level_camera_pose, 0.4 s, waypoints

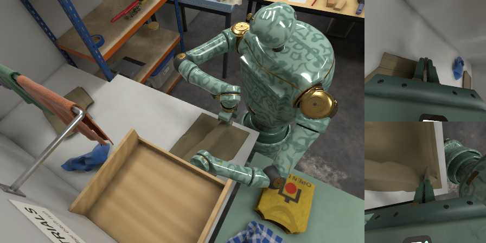R 108 870 521, 1 100 1, 53 -1 85, 3. L -175 904 230, -75 59 -29, -65 -59 47, 9. Base. Camera 999, -11 85 52, 99 12 0
R527718380501600501553499585003 L456726308425559471435441547009 B500500500

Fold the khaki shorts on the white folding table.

R527718380500600502553498585002 L456726308425560471434440546007
